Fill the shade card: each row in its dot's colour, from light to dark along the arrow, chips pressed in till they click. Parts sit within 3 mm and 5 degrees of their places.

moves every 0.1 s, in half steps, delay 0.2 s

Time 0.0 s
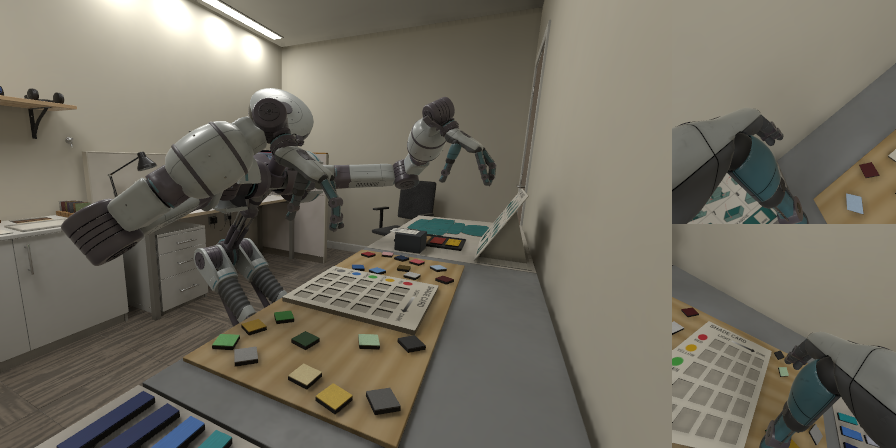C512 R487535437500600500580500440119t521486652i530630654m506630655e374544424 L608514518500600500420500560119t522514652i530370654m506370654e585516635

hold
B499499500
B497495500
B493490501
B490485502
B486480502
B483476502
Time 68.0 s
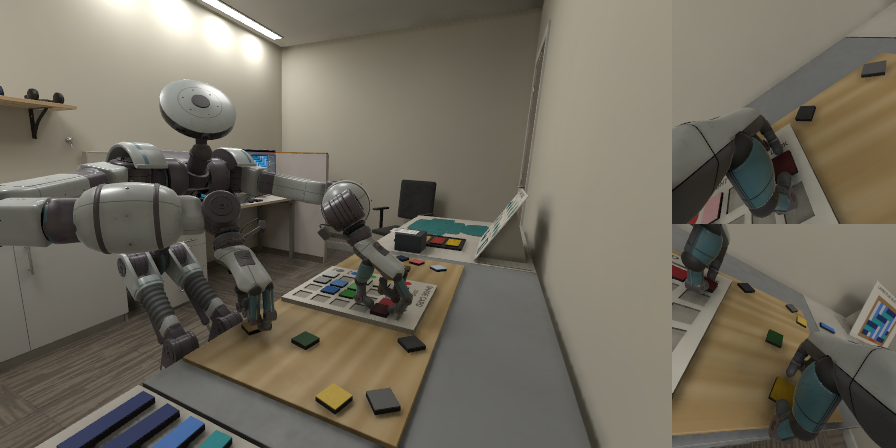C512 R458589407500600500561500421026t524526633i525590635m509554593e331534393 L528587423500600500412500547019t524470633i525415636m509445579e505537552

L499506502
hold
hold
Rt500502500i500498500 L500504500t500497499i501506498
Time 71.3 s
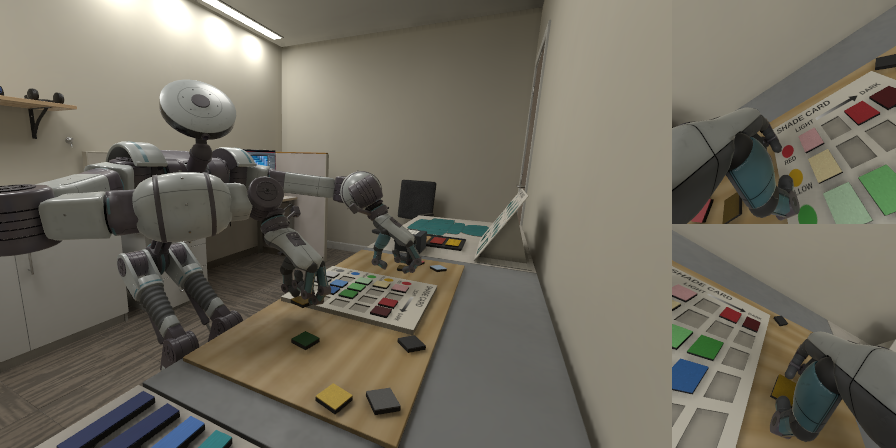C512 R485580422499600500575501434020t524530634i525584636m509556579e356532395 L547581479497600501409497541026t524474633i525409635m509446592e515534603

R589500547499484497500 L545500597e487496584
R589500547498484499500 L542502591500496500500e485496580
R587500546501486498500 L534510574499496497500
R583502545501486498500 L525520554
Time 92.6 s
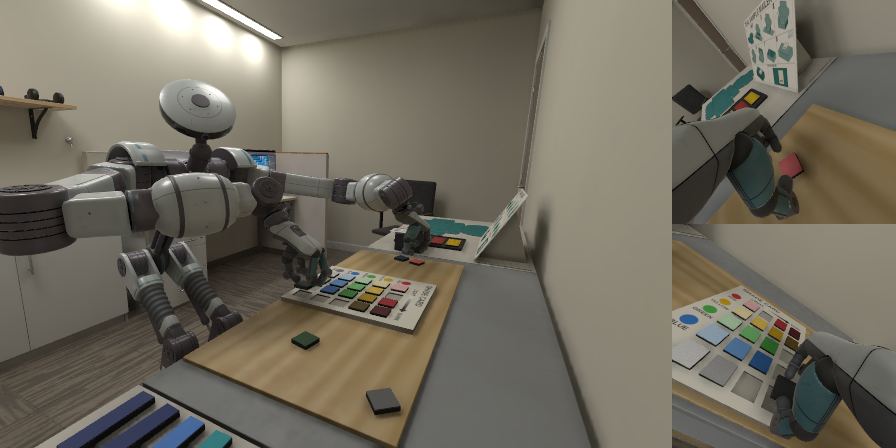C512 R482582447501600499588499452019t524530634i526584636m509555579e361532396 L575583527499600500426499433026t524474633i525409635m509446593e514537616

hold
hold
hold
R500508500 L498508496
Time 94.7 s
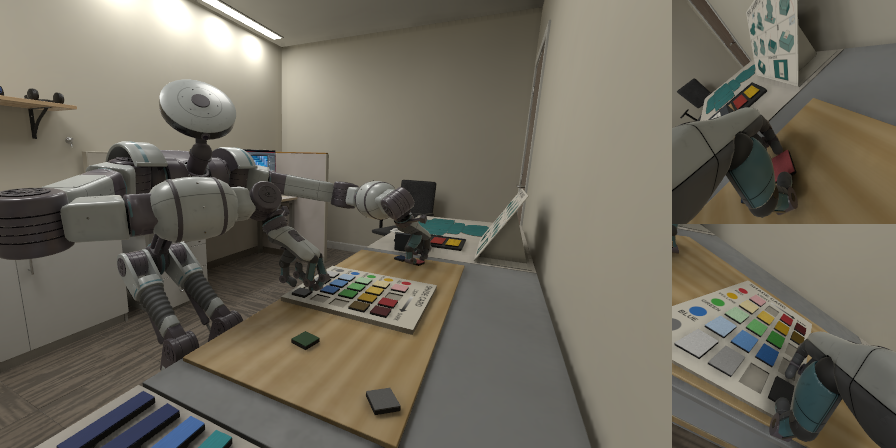C512 R480584448498600501588503453023t524528634i526587636m509555580e360534396 L576590527500600500428500430018t524469633i525415635m509446590e513541615

R485532502502500504500m500500507 L500498500i501505499m500500496
R499540502m500500506e500508500 L502488501t501495499m500500496
R502538501m500500504e500508500 L499472497500502500500t501494498i501506498m500500496
R498534503m500500502 L493464481500514500500m500500496
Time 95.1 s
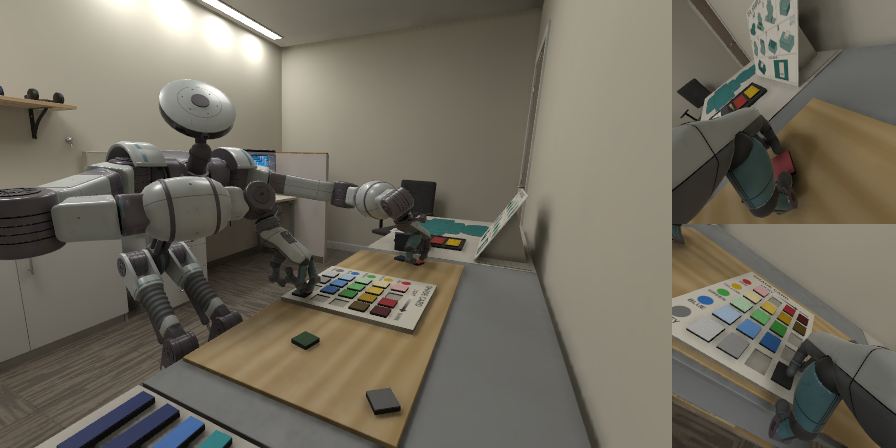C512 R473586449493600504588508453026t524526633i525589633m509554590e357534395 L576590527500600500428500430018t524469633i525415635m509446585e513541615

R495524504i499504504 L485464460502526501500m500499497e504476493
R498496503i499504505 L476476437502534501500e505482482
R500466500 L468484420500536500500m500499498e505490470
R506460480501502503500i499503504 L459492408499538502500e504494464
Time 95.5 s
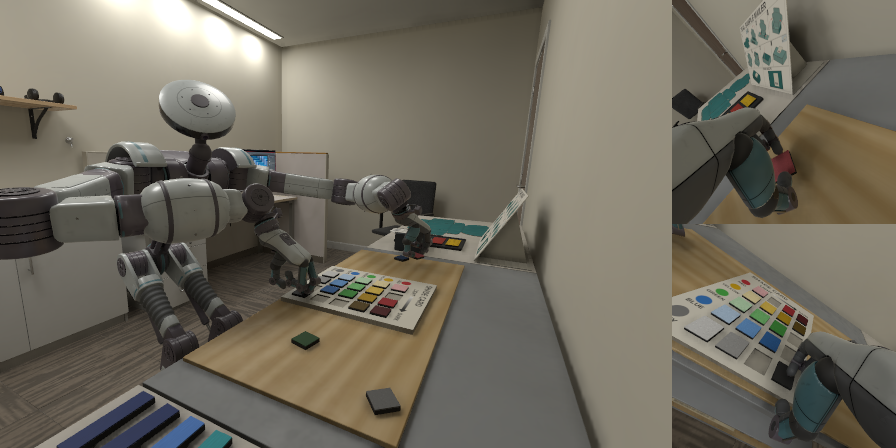C512 R473587450495600503588506453026t524526633i525590634m509554593e356533395 L573582520500600501418500443019t524469633i526415635m509445580e514537613

R509468456500506500500i500499500 L456496406500540500500e503498462
R515486429498510499500 L454498402498540499500e503500454
R522496410497510498500i500498498 L456500401498540499500e502500456
R527500398498510496500 L458500402499540502500e501500453
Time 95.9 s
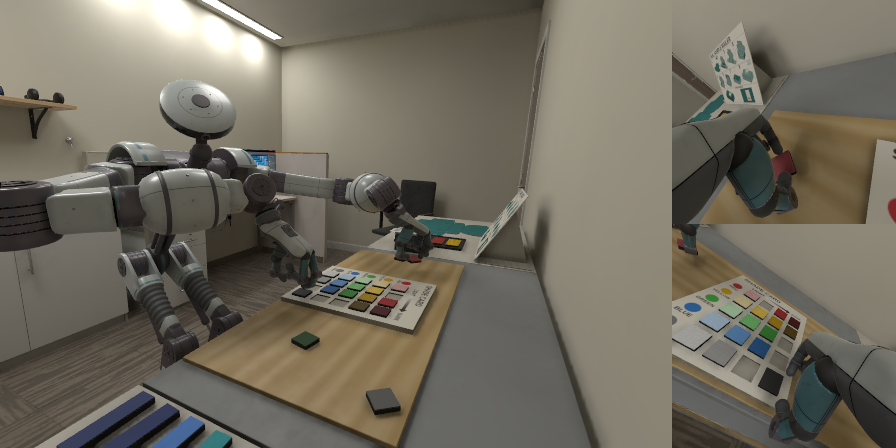C512 R475581444494600504586507450027t524526633i524592637m509554593e356530395 L565581503500600501406500465019t524469633i526415635m509445579e515536607

R524500395498510496500 L458500402499540502500e500500452
R523500394498510496500 L457500404497540501500e498500454
R524500395496510495500 L455500403497540501500e497500448
R525502397496510495500 L455500403497538501500e496502447
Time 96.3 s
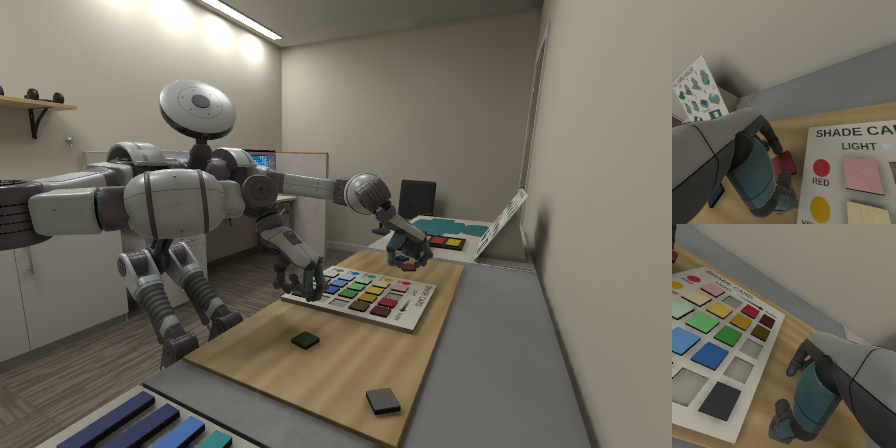C512 R481580420496600503582505443026t524526633i525590635m509554593e351530394 L555581480500600501400500497019t524469633i526415635m509445579e515535594

R525504402496512495500 L457502404498538499500e494502446
R518512419496510495500 L460502406498540499500e493502451
R513520442496508495500 L461502412497540501500e493502451
R507524467 L466504426497538501500
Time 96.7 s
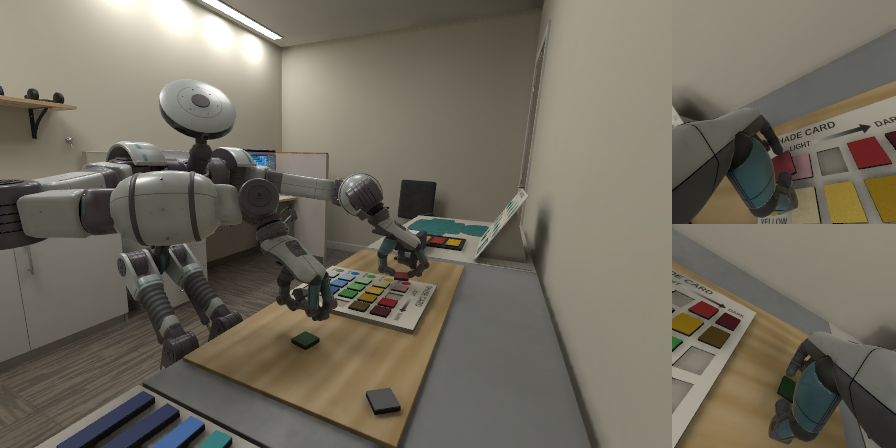C512 R486581400499600501578502437026t524526633i525590635m509554593e351530394 L546581460500600501403500525019t524469633i525415635m509445579e514535582

R503520488 L475510446497532501500
R500512500 L488516471497520501500
R501504503 L496518491
L500512500
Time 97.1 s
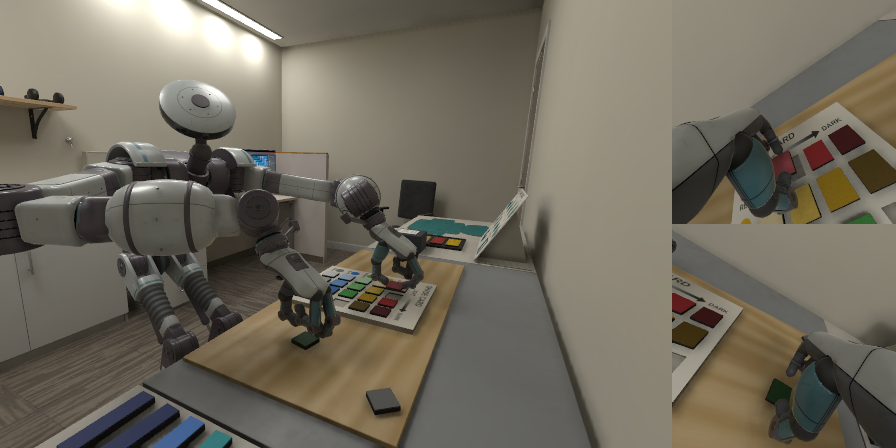C512 R486585395500600500577500436026t524526633i525590635m509554593e351532394 L540582448500600501411500545019t524469633i526415635m509445579e513536576

hold
R500500500500502500500
hold
hold
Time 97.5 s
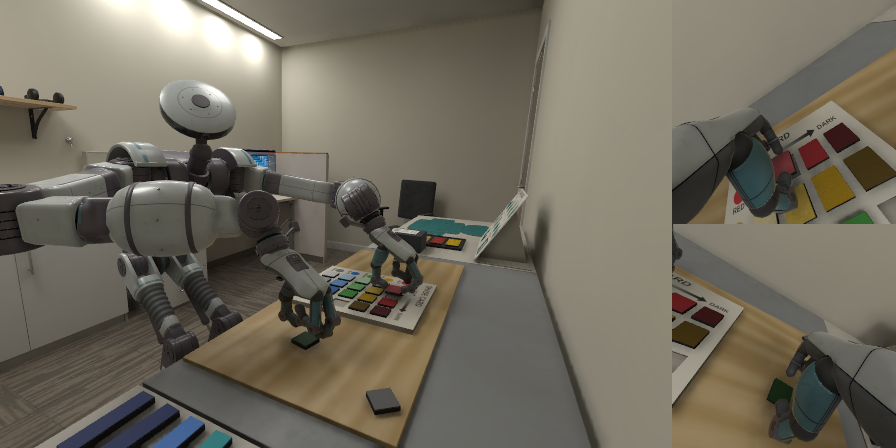C512 R487585395500600500576500436026t524526633i525590635m509554593e351532394 L540584447500600500411500546019t524469633i526415635m509445579e512538576

R501508498500498500500 L500510500500498500500
R501516498 L501518498
R499520497 L501518498500498500500
R500518500 L500510500
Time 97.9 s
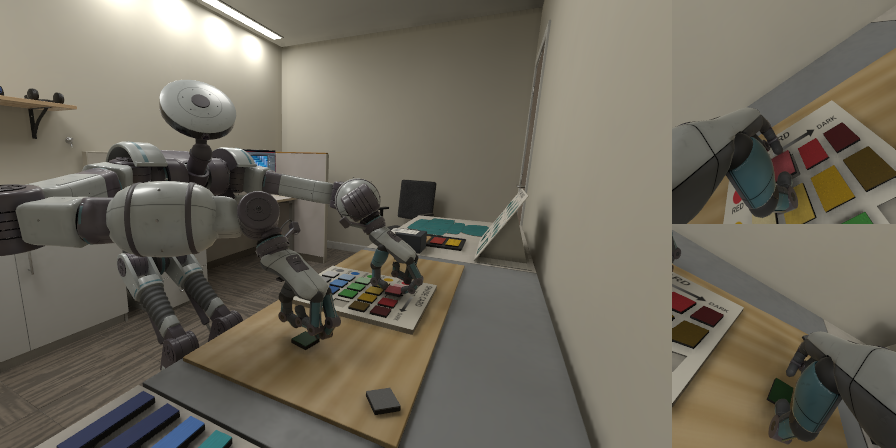C512 R487587395500600500577500436026t524526633i525590635m509554593e351533394 L540586447500600500411500546019t524469633i526415635m509445579e512539576

R500512500 L499508502
R500508500 L500510500
R500504500
L501508498
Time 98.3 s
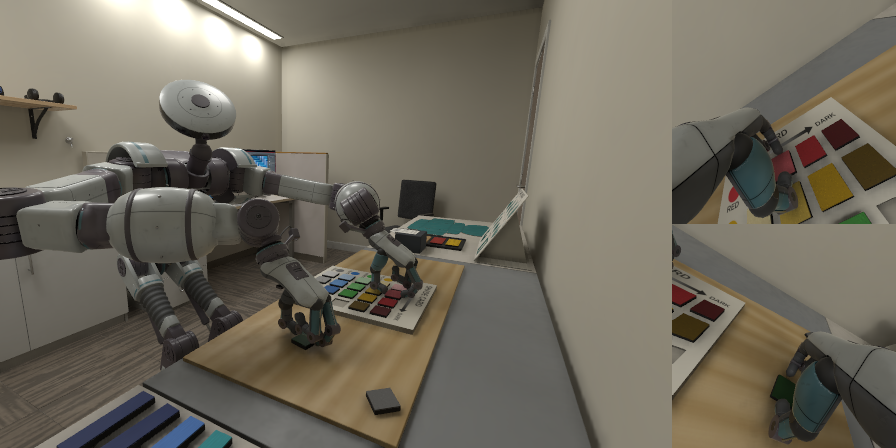C512 R487589395500600500577500436026t524526633i525590635m509554593e351534394 L540588447500600500411500545019t525469633i526415635m509445579e512540576

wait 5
R504502498
hold
R501502498
hold
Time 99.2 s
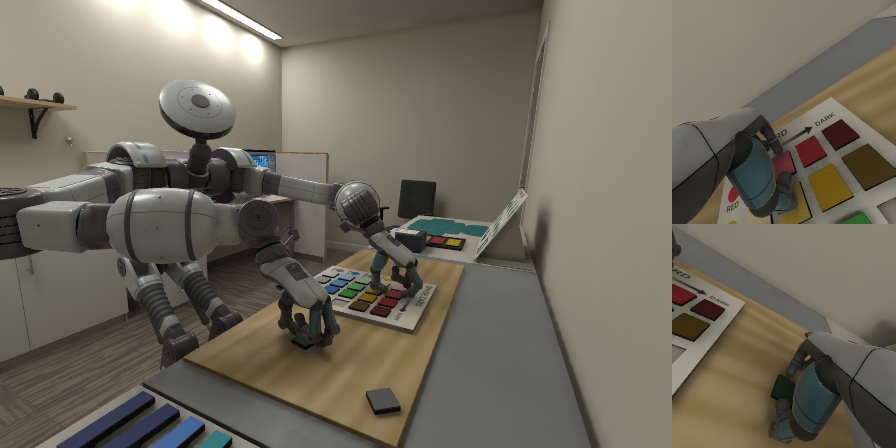C512 R487590395500600500577500436026t524526633i525590635m509554593e351534394 L540588447500600500411500545019t525469633i525415635m509445579e512540576

Rt500502500i500498500 Lt500495499i501504499
Rt500505500i501495500 Lt500498500i500501500
Rt500508500i501492500 L500506500t500501500i500499500
Rt500509500i501495500 L500504500
Rt500497500i499500500 L501498498t500502500i500499500
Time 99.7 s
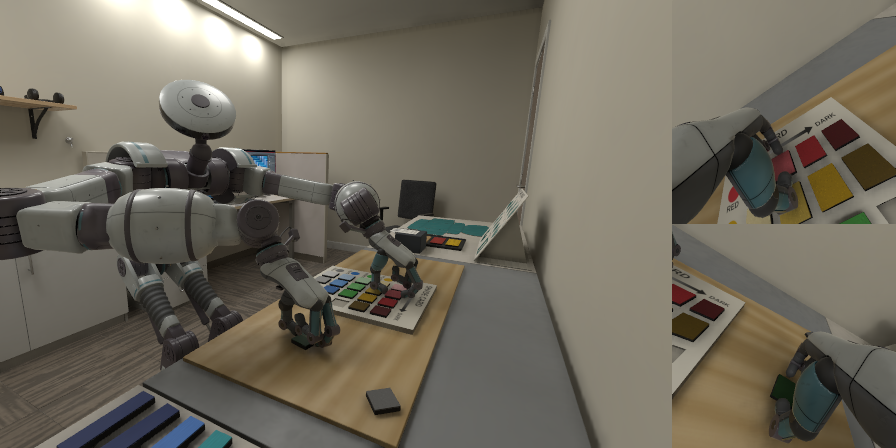C512 R487590395500600500577500436021t524529633i525587635m509554593e351534394 L540588447500600500411500545019t525469633i525415635m509445579e512540576

Rt500499499i500498499m500500499 L501486498502500501500i500498500e501486498
Rt501501498i501496498m500500496 L498474503504500505500t500504500i499496500m500500501e502478497
Rt500502499 L481476519505500510500m500501507e504482509
Rt500503499i500496499m500500496 L467490533506500513500m500500507
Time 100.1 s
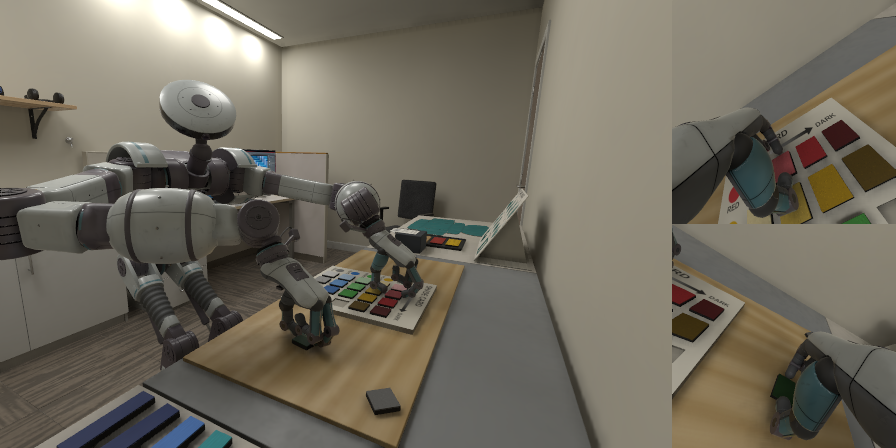C512 R487590395500600500577500436020t524529633i525584635m509554592e351534394 L540586447499600501411499545022t525471633i525413635m509445579e512538575

Rt500503499m500500496 L473514528i500499500m500500508
Rt500504499i501495499m500500496 L490534512502500504500m500500507
Ri501493498m500500496 L499542502m500500506
R501498498 L501536498
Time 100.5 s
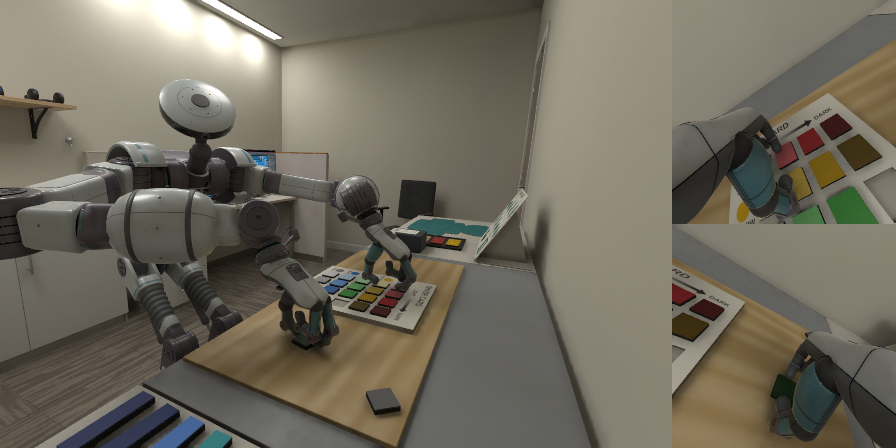C512 R487590395500600500577500436019t524530633i525585635m509555586e351534394 L534586452493600503411492545026t525474633i525410635m509445588e513539579

R500486500t500505498m500500496 L497536501i499497503
R504474500 L497526501
R509468508500496500500 L497496501i499496505e502488494
R513470520500494500500m500501498 L501466503i499496505e504472498
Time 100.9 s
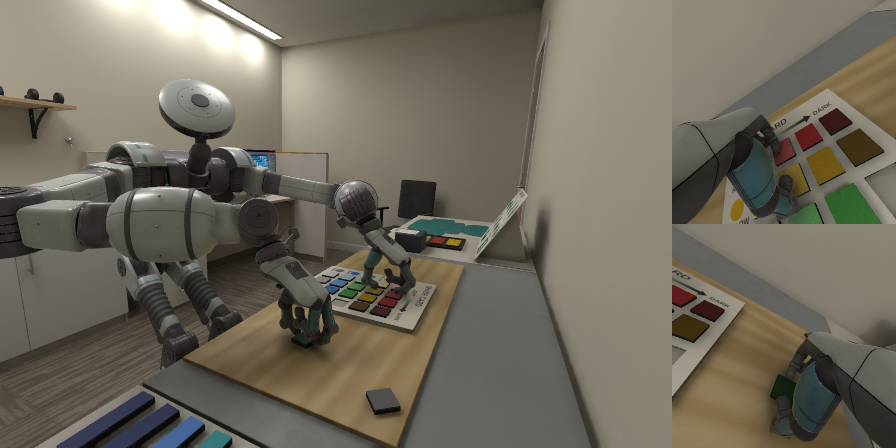C512 R486587395500600500577500436019t524530634i525584635m509555581e351533394 L535588452494600502411494545025t525474633i525412632m509445592e513540579

R516474534500494500500 L509460520503504502500i499496504
R520478546500494500500 L515468543500508500500i500499500
R522488554500492500500 L523488572500510500500i500501498
R526496559499492502500 L533496590498512499500i500502498e509498598
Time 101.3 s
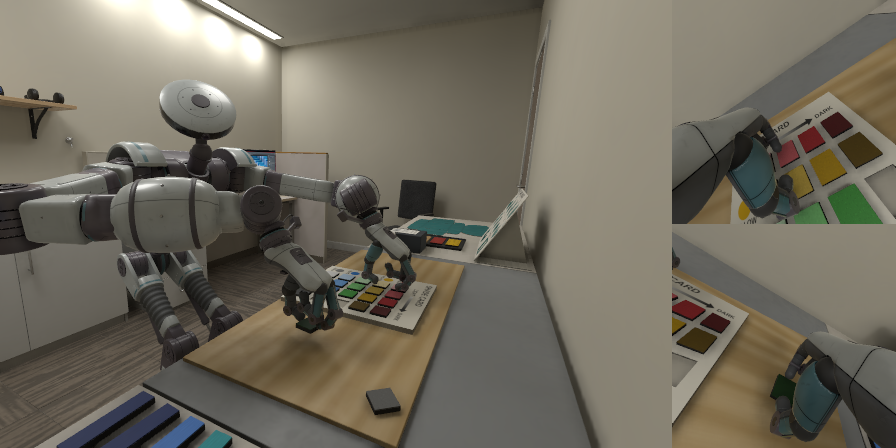C512 R489582399500600500579500438019t524530634i525584635m509555579e353531394 L535583453493600504411492546027t525474633i524408637m509445592e513536580

R526502559501492503500 L537500599498512499500e505498608
R525500558502492501500 L534500602498512499500e500498612
R524500556500492500500 L535500605498512499500e494500610
R524500556500492500500 L536498604498512499500e489498607
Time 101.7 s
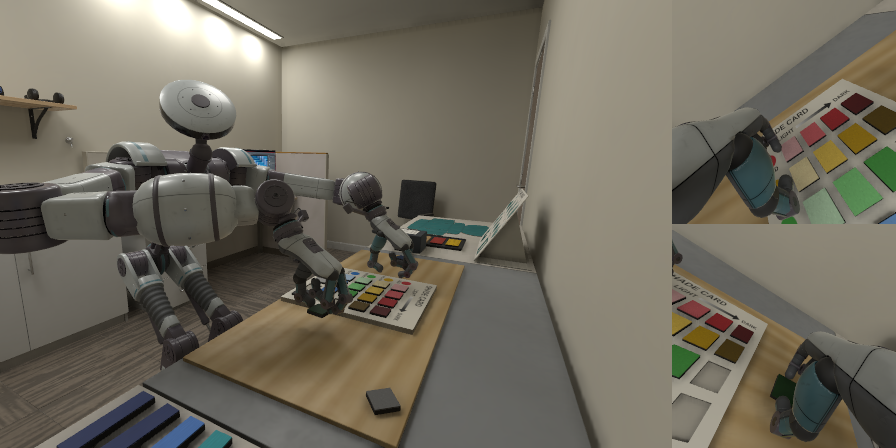C512 R494581412499600500582500443019t524530634i525584635m509556579e361531396 L542581473495600503416494554026t525474633i525409635m509445592e515536605

R525500558500492500500 L536500604498510499500m500500501e485496602
R525502558500492500500 L535502605500510500500e481498601
R524502556500492500500 L538500605498510499500e476494601
R523500550501492498500 L538498605498512499500e472488600
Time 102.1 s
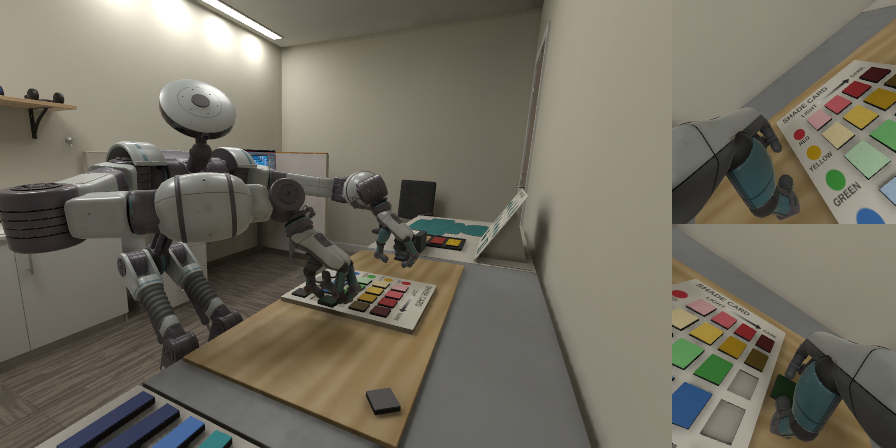C512 R499581424500600500585500448019t524530634i525584635m509556579e369532398 L550581495497600502420496561026t525474633i525409635m509445593e512536627

R518506542501494498500 L538500605498512499500
R513514532502494501500 L536500604498512499500
R507518519 L535502601498510499500
R503518507 L534504595498510499500
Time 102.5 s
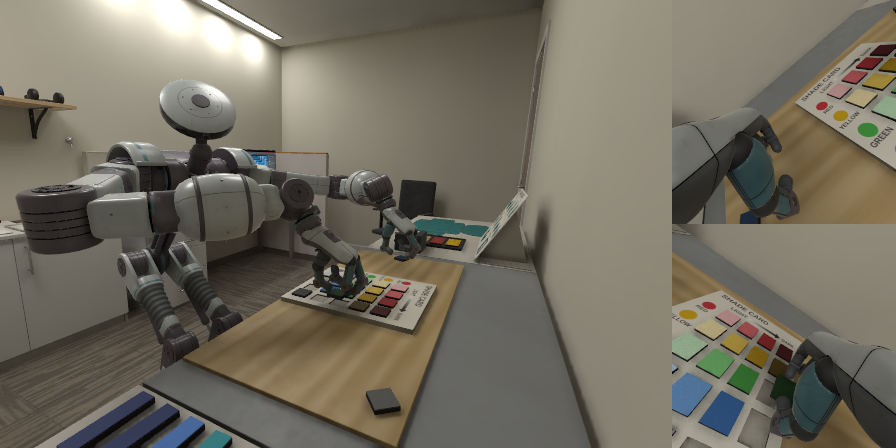C512 R504581434500600500588500452019t524530634i525584635m509556579e374533399 L558581517499600501426498567026t525474633i525409635m509445593e505534647

R500512500 L526512578498510499500
L519520560500510500500e475490546
L510522533500506500500e487492525
L505520510e495502508
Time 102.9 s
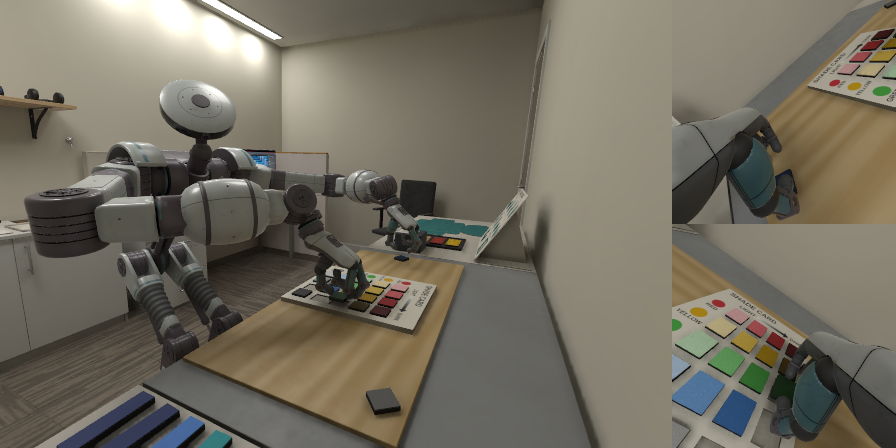C512 R504584436499600500589501454019t524530634i525584635m509556579e375534400 L564582534500600500431500572026t525474633i525409635m509445593e500533658

L502514501
hold
hold
hold
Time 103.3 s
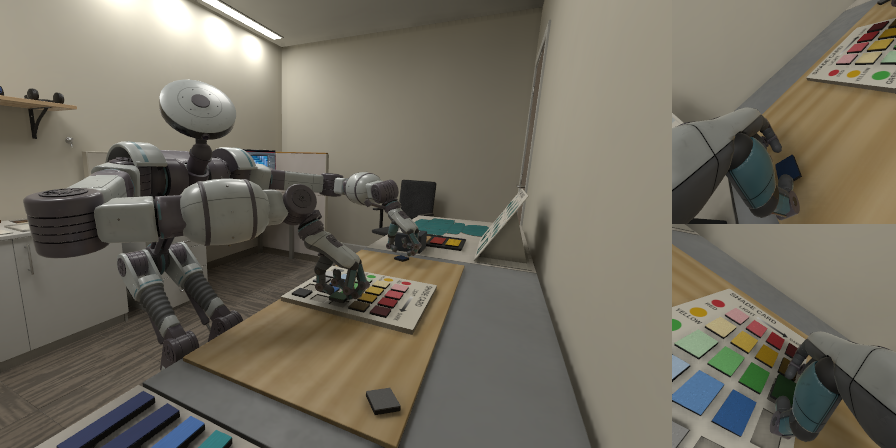C512 R504584436500600500589501454019t524530634i525584635m509556579e375534400 L565586538500600500433500574026t525474633i525409635m509445593e498533661

hold
R500506500 L500508500
R498510499 L500516500
R498512499 L500520500
R500510500498500499500 L500518500
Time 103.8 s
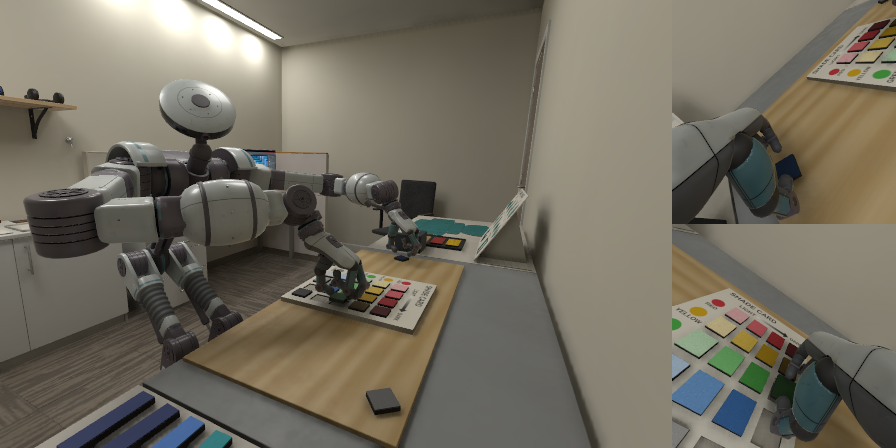C512 R504585436500600500589501454019t524530634i525584635m509556579e375534400 L565587538500600500433500574026t525474633i525409635m509445593e498533661

R500510500 L500512500
R499510502 L500508500
hold
hold
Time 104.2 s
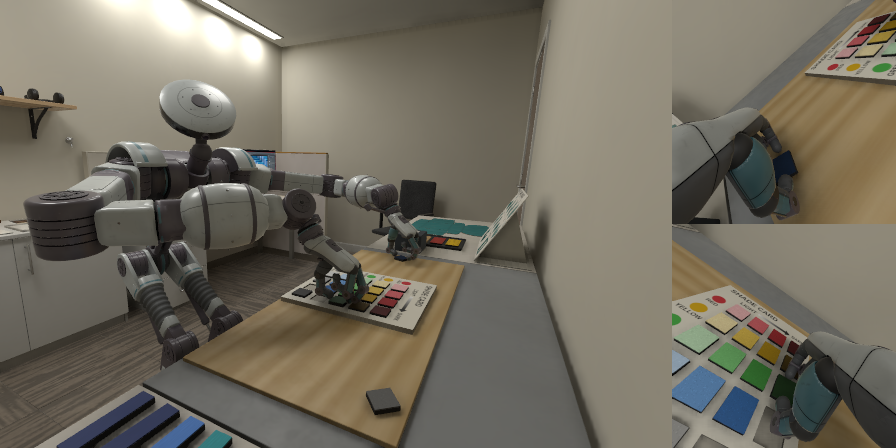C512 R504587436500600500589500454019t524530634i525584635m509556579e375535400 L565590538500600500433500574026t525474633i525409635m509445593e498534661

hold
Rt500503499i501497499 Lt500497500i501504500
R500502500t500501500i500499500 Lt500493500i501507500
R500500500t500499500i500501500 Lt499490500i501509500
R500496500 Li500505500
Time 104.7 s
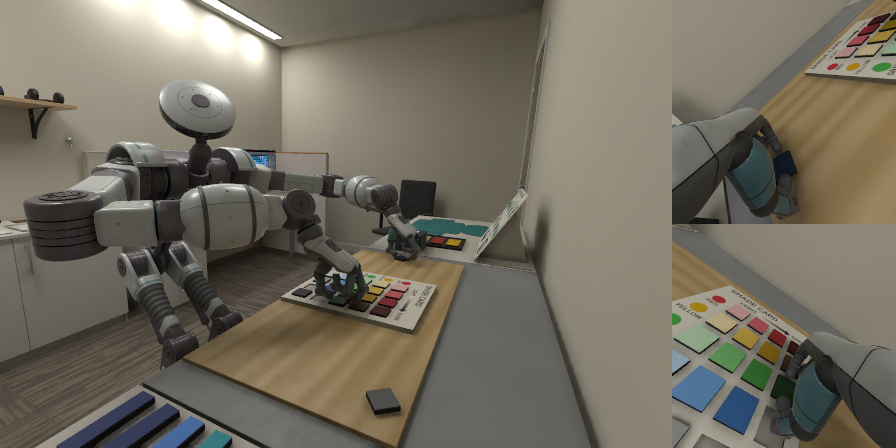C512 R504587436500600499589499454019t524530634i525584635m509556579e374535400 L565590538500600500433500574025t525474633i525410635m509445593e498534661

R501484498502500504500t500498500i500502500 Lt500502499i500501499
R497474501503500507500t500497500i499504500m500499503 Lt501501499i501503498m500500498
R477476507505500510500t500496500i499505500m500500507 Lt501498498i501505497m500501496
R456490510507500512500m500500507e479482492
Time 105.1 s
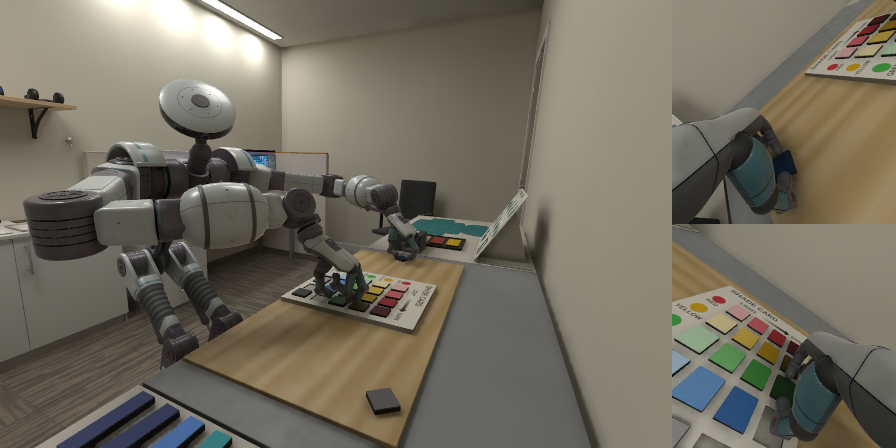C512 R504586436499600500589501454021t524529634i525585635m509556579e375535400 L565590538500600500433500574019t524469634i525415636m509445593e498534661

R462514507505500508500t500499500m500500508 Lt500495499i501506499m500500496
R483534504m500499506 L499498497m500500496
R499542502m500499505 L501488498m500500496
R503536499 L499474497m500500496
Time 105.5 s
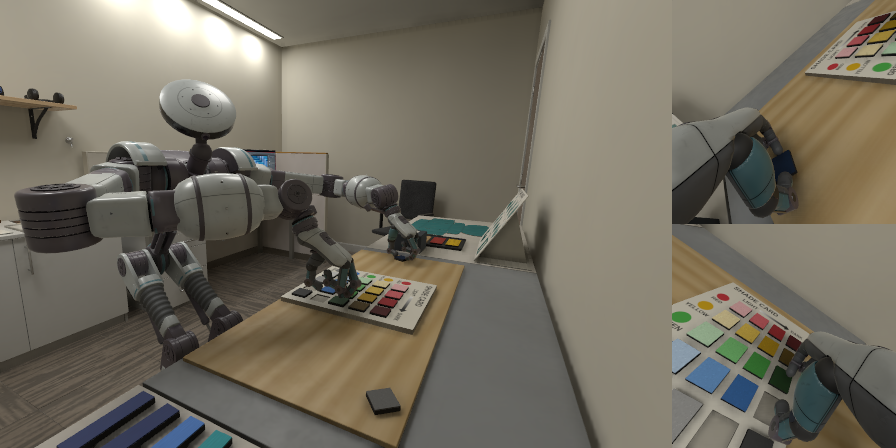C512 R497585437493600504588508454027t524525634i525590635m509555589e372533399 L565590538500600500433500574019t525470633i526416635m509446588e498534661

R499534502i499503503 L489464484500498500500
R496524502 L474464462500494500500t500495498m500500496
R499494502i499504505 L457474437500492500500
R499464497503500507500i499504505 L444484420502492501500m500500497e525500457
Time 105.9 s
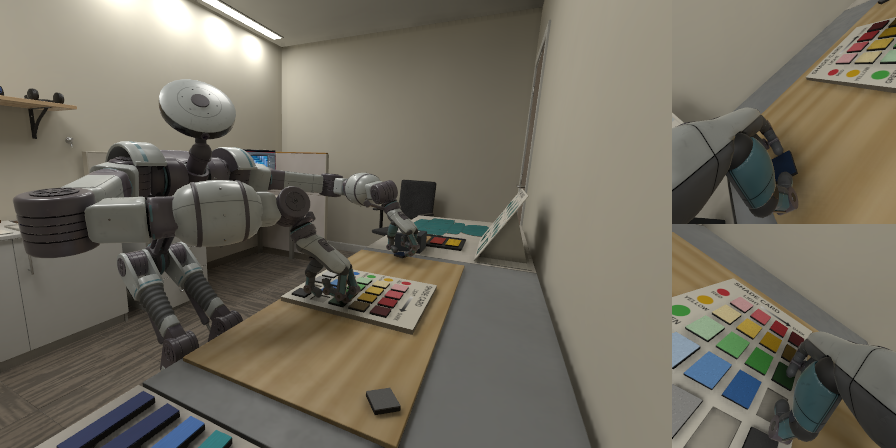C512 R498587437495600503588506453025t524525634i525588632m509554592e371534399 L564585537500600500432500574019t525470634i526416636m509446584e498533661

R506460480500508504500i499504504 L435492412502492501500m500499498e530502441
R511470457499518502500i500500499 L430494408500490500500e531506432
R516490434498524499500i500498498 L427498406500490500500e531510425
R522498417498526499500 L428502404500492500500e530512419
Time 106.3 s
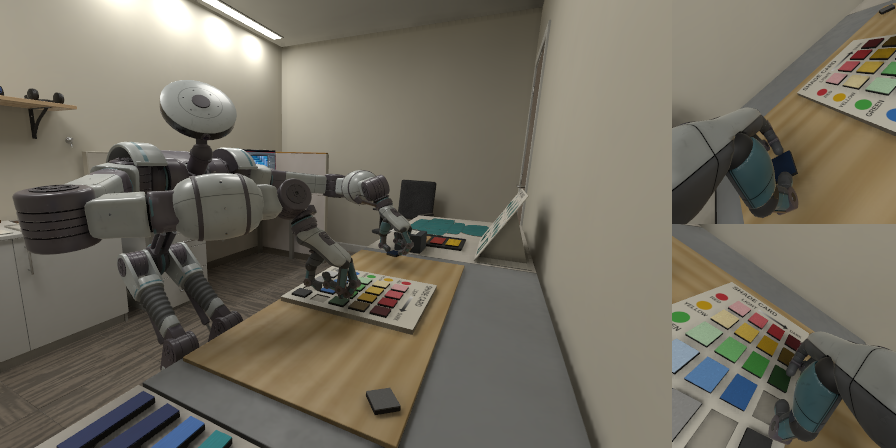C512 R498581435493600504586508450028t524525634i524593637m509554592e372531399 L551581520500600500427500569019t525470634i526416636m509445580e505534648

R525502405498528499500 L428502404500492500500e529512414
R526500400497528498500 L429500407500492500500e526510410
R524500399497526498500 L429500407501492498500e525510402
R526498400495526497500 L427498406501492498500e521510397
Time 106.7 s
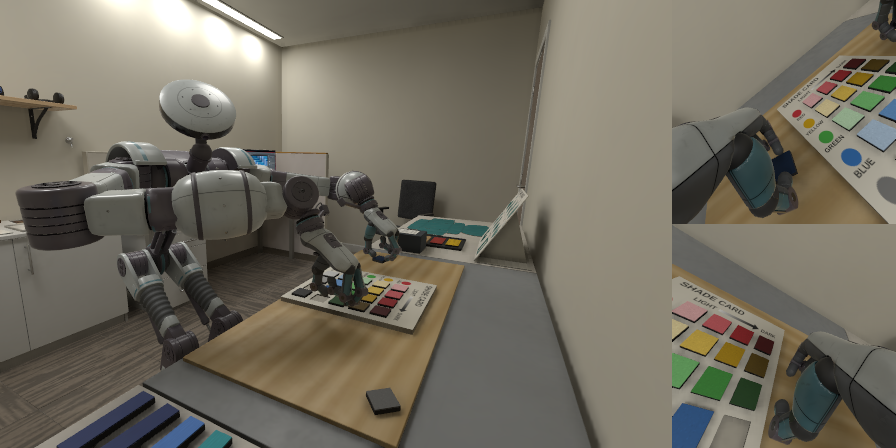C512 R502581419494600505577507436027t524525634i525591635m509554592e373530399 L538581502500600500423500564019t525470634i526416636m509445579e509536635

R526500400495528497500 L427500406500492500500e515512394
R526502400495528497500 L430500406500490500500e511506389
R526502400494528498500 L429502407500490500500e506508386
R525502397494528498500 L429500407500492500500e500506384
